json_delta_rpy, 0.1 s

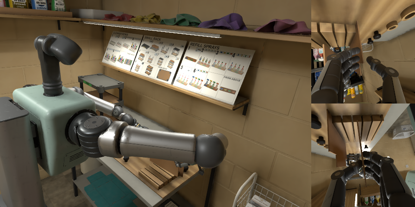R 512 -283 959, -7 82 -57, -100 -4 6, 0, tips 0 -9 143, 23 7 147, 0 7 147, -23 8 146. L 606 -67 910, 33 -78 -53, 94 22 25, 16, tips 0 17 145, 23 -16 146, 0 -16 146, -23 -16 146. Base. Camera -271 -747 1619, 72 58 -37, 64 -76 6

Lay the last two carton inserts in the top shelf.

{"right": {"position": {"x": -0.1, "y": -0.2, "z": -0.6}}, "left": {"position": {"x": 0.0, "y": -6.5, "z": -5.3}}}
